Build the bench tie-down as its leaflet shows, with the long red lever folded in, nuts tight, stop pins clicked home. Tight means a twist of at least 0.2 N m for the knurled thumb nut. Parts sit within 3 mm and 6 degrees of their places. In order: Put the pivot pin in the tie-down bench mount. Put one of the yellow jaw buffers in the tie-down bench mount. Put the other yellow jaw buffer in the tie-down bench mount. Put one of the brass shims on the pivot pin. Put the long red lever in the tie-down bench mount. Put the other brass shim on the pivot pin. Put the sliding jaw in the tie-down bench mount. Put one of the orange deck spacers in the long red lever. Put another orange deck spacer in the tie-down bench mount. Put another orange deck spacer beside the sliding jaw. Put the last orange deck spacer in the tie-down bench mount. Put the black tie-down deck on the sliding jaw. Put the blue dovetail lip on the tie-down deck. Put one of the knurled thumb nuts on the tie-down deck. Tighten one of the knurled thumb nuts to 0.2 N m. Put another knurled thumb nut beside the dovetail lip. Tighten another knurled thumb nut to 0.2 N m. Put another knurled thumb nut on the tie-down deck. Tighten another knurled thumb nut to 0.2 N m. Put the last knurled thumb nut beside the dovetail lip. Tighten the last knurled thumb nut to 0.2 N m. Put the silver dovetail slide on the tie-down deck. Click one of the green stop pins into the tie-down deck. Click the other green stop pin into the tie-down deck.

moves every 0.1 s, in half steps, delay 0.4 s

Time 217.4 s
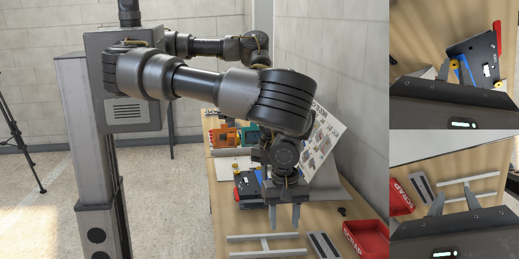C519 R550640450501600500400501497047e534540399 L553641512500600500425500566022e549535561

hold
hold
hold
hold
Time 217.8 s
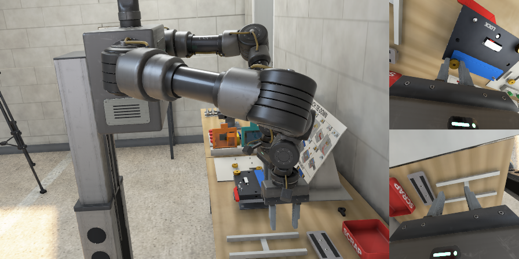C519 R549640450501600500400501497047e534540399 L553642512500600500483500599022e548529557

hold
L500496500
hold
hold
L500496500500500500510
L500496500500500500509
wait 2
L498500500502478500500
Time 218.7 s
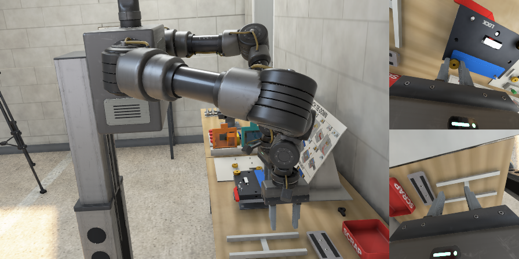C519 R550640450501600500400501497047e534540399 L553642512500600500485500599022e548529557

L498500500500436500500
L498500500500402500500
L500502502500388500500
L500500502500388500500
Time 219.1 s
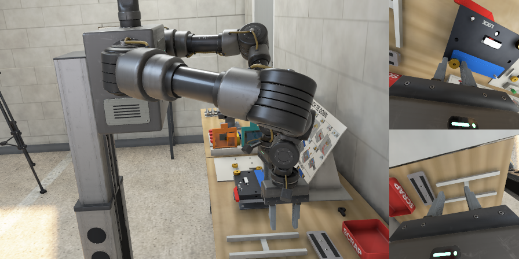C519 R549639450501600500400501497047e534540399 L553641512500600500485500599031e548529557

L500500500500386500500
L500500500500386500500
L500500500500386500500
L498500500500386500500
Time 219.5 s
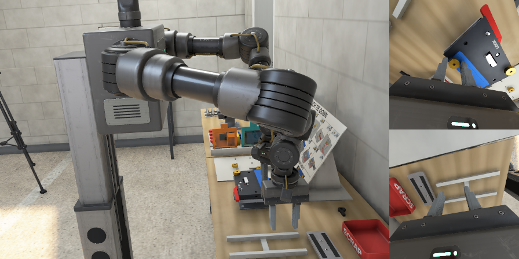C519 R549639450501600500400501497047e534540399 L553641512500600500434500575031e549533560

L500500500500388500500
L500500500500388500500
L500500500500386500500
L500500500500386500500e499516502
